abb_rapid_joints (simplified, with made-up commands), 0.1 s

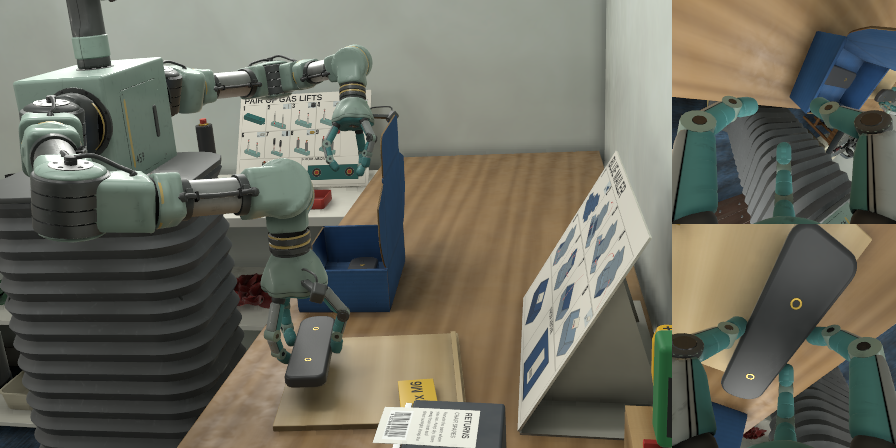R joints 83 62 -92 102 -125 98 4, 468 -373 62, 0 0 -100, -100 -9 0, 61, tips 0 -50 147, 27 19 145, -28 19 146. L joints 75 66 -68 108 -100 95 -29, 450 269 172, 2 -50 -87, 76 -55 34, 62, tips 0 39 147, 34 -19 147, -33 -19 147. Torso joints 344. Base. Camera 759 -1398 583, -20 93 -30, 98 18 -9
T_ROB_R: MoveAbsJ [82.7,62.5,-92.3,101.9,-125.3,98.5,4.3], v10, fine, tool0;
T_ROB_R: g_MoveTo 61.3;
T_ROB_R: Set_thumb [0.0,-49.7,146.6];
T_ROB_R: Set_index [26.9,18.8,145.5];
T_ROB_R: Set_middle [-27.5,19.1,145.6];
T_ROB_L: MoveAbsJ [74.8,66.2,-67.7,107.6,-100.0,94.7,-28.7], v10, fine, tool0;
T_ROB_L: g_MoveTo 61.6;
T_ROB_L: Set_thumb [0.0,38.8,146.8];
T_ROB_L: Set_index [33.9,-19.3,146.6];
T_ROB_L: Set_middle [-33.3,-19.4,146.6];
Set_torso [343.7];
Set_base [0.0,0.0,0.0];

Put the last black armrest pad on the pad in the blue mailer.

T_ROB_R: MoveAbsJ [88.6,60.3,-91.1,106.1,-125.0,106.4,8.1], v300, fine, tool0;
T_ROB_R: g_MoveTo 45.9;
T_ROB_R: Set_thumb [0.0,-34.1,144.5];
T_ROB_R: Set_index [23.8,7.0,143.3];
T_ROB_R: Set_middle [-26.2,10.2,144.3];
T_ROB_L: MoveAbsJ [74.8,66.2,-67.7,107.5,-100.0,94.7,-28.8], v10, fine, tool0;
T_ROB_L: g_MoveTo 61.9;
T_ROB_L: Set_thumb [0.0,38.9,146.8];
T_ROB_L: Set_index [33.9,-19.4,146.9];
T_ROB_L: Set_middle [-33.7,-19.5,146.7];
Set_base [0.1,-0.2,0.0];
